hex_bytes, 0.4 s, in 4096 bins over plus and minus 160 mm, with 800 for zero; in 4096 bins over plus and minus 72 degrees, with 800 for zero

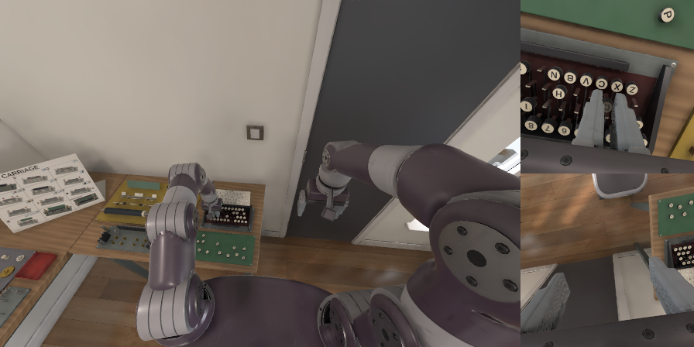R 172 487 286, 0 100 0, -100 0 9, 94. L -236 874 498, 0 100 -1, -100 0 8, 14. Base. Camera 929, 0 74 67, 100 0 0

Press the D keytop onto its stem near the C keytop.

8008008008008008000007FC7FF851800800800E4B800800800
